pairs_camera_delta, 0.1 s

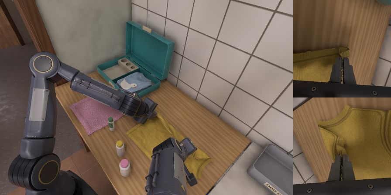R 151 216 651, 41 28 87, -75 65 14, 3. L 36 80 815, 44 23 87, 57 -82 -8, 2. Base. Camera 670, 3 -71 -71

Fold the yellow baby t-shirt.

R: position x=-4 y=+7 z=+2 rotation rx=+1.0 ry=+0.6 rz=+0.1 grip=+1 | L: position x=-1 y=+3 z=+1 rotation rx=+0.8 ry=+0.7 rz=-0.6 grip=+1 | base forward=+0 left=+0 turn_left=+0.0
